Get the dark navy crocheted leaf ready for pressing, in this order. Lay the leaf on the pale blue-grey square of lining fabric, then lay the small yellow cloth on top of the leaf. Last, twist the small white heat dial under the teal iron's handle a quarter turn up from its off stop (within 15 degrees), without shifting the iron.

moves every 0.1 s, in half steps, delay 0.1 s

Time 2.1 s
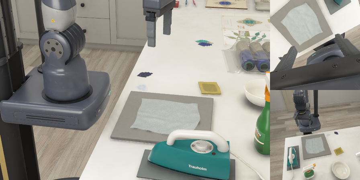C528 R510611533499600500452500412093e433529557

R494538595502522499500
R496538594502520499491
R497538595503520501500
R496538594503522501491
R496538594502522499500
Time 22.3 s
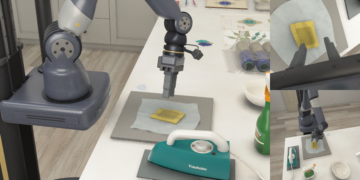C528 R518663548486594467466465413043e480539561

R511414456513484499500
R517436431513484499500
R523460414513484499500
R527482405513484499500
R527498402513484499500
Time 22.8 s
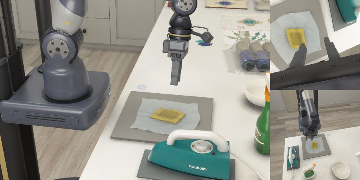C528 R523645531491597479479478405043e464533553

R526506400512484497500
R526506400512482497500
R527504402512482497500
R527506405511484496500
R525506406511484496500
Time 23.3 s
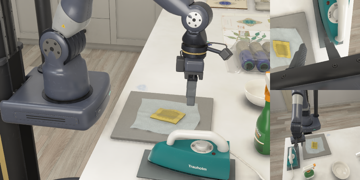C528 R531647504496600491494491401043e471536540

R524504408510484497500
R521504419509486495500
R517502439507488496500
R509500464
hold
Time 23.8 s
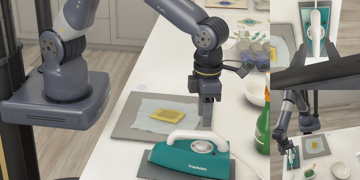C528 R537648483500600500506500400043e478543526

hold
hold
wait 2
R499500503
hold
hold
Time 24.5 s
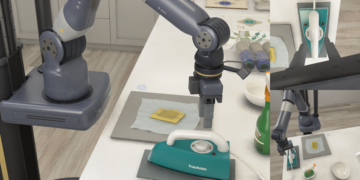C528 R537648483500600500506500400043e479544525

hold
R495516503
R493534504502502499500
R495546503
R496550500
R498552501
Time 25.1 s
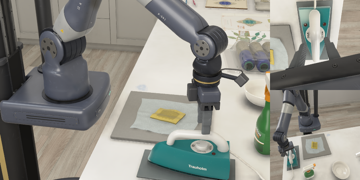C528 R537655484500600501505501400043e481546524

R500546500
R500540500
R498530501
R498516501
hold
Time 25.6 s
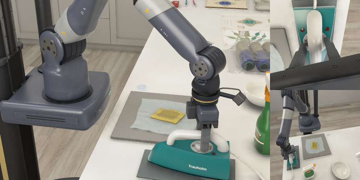C528 R536667484500600501505501400043e486550520

hold
hold
R497498499
R497498499500500500485
hold
hold
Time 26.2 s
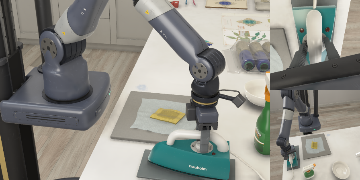C528 R536667484500600501505501400038e486551520

hold
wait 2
R500500500500528500500
R500500500500558500500
R500500500500568500500
R500500500500564500500
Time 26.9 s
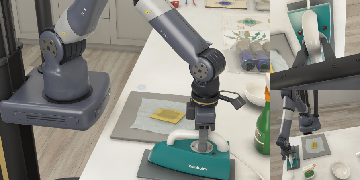C528 R536667484500600500484500401033e486551520

R500500500499542498500
R500500500499514498510
hold
hold
hold
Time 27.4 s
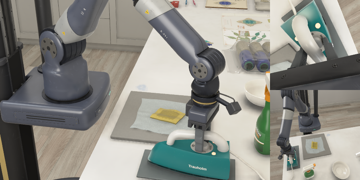C528 R537667483500600500454500411042e486551520

R497498499500494500500
R497498499500470500500
R498498501500446500500
R498498501500434500500
R498498501500436500500
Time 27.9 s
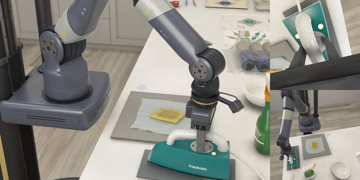C528 R536667483500600500474500403043e486551520

R498500501500460500500
hold
hold
R499498498
R499498498500500500486
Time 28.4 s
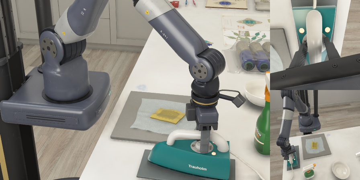C528 R536667484500600501505501400043e486551520

hold
hold
hold
hold
hold
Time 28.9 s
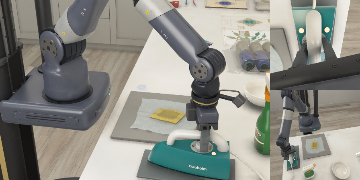C528 R536667484500600501505501400033e486551520

hold
hold
R498498501500516500495
R498498501500544500500
R498498501500562500500
R498498501500568500500
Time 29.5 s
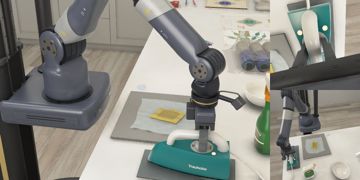C528 R536667484500600501484501401033e486551520

R498498501500554500500
R497498499500526500500
R499498498500506500510
hold
hold
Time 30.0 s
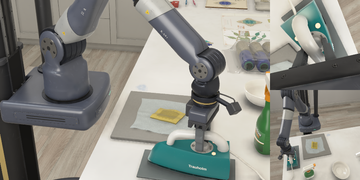C528 R536667483500600500455500411038e486551520

R498500501
R498500501500484500500
R498500501500458500500
R498498501500438500500
R498498501499430498500
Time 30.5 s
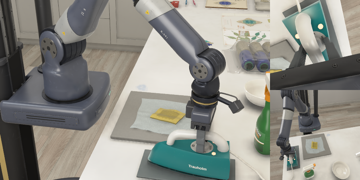C528 R536667483500600500474500403043e486551520

R498498501499446498500
R498500501500474500500
hold
hold
R500498500500502500485
hold
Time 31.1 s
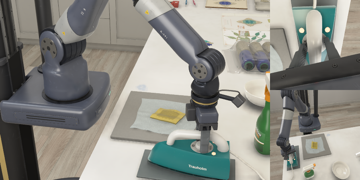C528 R536667484500600501506501400043e486551520

hold
hold
R497498499500504500500
R497498499500528500500
R497498499500556500500
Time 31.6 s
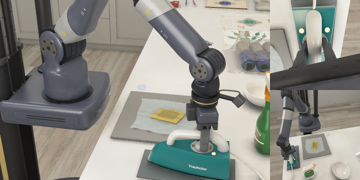C528 R536667484500600501504501400033e486551520

R498498501500568500500
R498498501500564500500
R498498501500540500500
R498498501500512500510
hold
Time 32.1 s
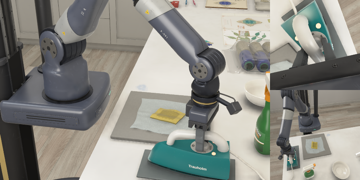C528 R536667483500600500455500411033e486551520

R498498501500500500500
hold
hold
hold
R497476499
R497452499
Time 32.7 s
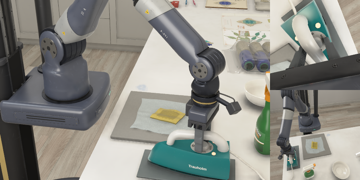C528 R536667484500600500454500411043e486550520

R498434501
R499426503
R500424507
R500428516
R504434530
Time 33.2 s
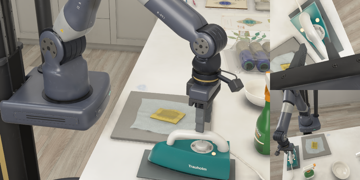C528 R536650484500600500454500411043e479544526

R507442543
R507452543
R506462536
R503480521
hold
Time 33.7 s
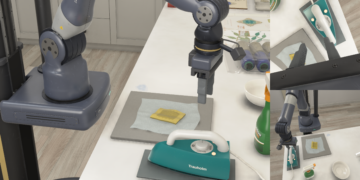C528 R538636493500600500454500411043e473539533

R500500500
hold
hold
hold
hold
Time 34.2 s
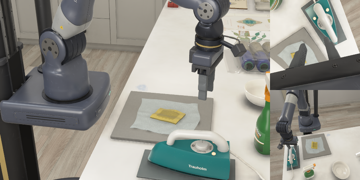C528 R539635495500600500455500411043e473538534

hold
hold
hold
hold
hold
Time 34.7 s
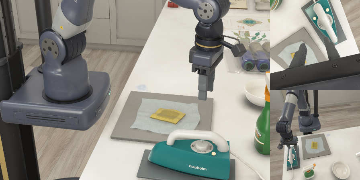C528 R539635494500600500455500411043e473538534

done
